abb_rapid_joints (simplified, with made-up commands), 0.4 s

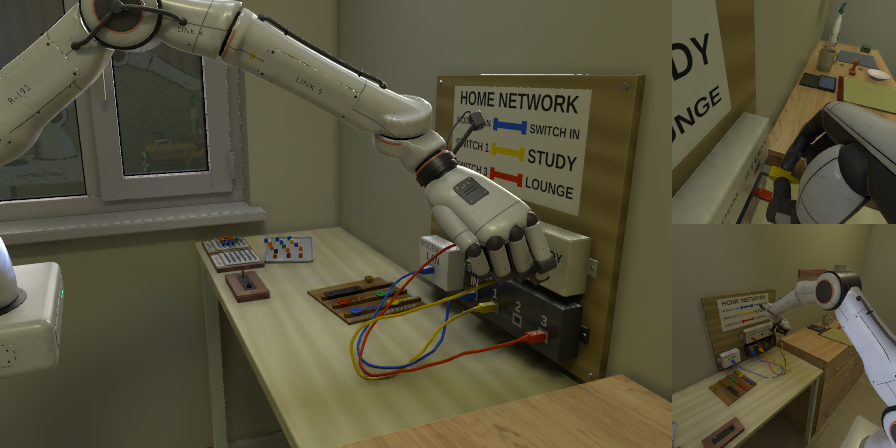R joints 15 43 74 -63 45 109, 827 -309 169, 47 -1 -88, -3 -100 -1, 1, tips 25 51 154, 26 82 156, 9 64 89, -14 61 79, -31 60 71. Torso joints 529. Base. Camera 261 -917 462, 38 89 -26, 92 -40 0
MoveAbsJ [15.4,43.4,74.4,-63.2,45.0,108.7], v10, fine, tool0;
g_MoveTo 0.6;
Set_thumb [25.5,51.4,154.3];
Set_index [25.6,82.3,156.1];
Set_middle [9.1,64.3,88.7];
Set_ring [-14.5,61.5,78.8];
Set_little [-31.5,59.9,71.4];
Set_torso [528.7];
Set_base [0.0,0.0,0.0];

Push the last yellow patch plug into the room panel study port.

MoveAbsJ [15.3,43.6,73.8,-62.9,45.4,108.2], v10, fine, tool0;
g_MoveTo 0.0;
Set_thumb [26.4,57.5,151.3];
Set_index [26.6,75.2,152.0];
Set_middle [9.2,64.4,87.9];
Set_ring [-14.3,60.9,78.6];
Set_little [-31.3,59.8,71.3];
Set_base [-0.2,0.0,0.0];
